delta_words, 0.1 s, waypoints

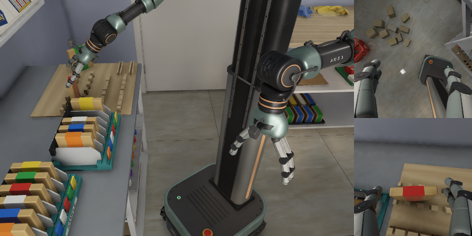R -436 585 966, -69 70 -16, -22 0 97, 126, tips 0 -73 145, 12 72 146, -12 72 147. L 201 520 444, -4 98 -22, -73 12 68, 126, tips 0 75 145, 12 -74 147, -12 -74 147. Base. Camera 741, 0 65 76, 100 0 0

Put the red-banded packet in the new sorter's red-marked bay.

R down 31 away 1 ccw 1 close 1t500500499i500499500m500499500 L right 0 B500500500
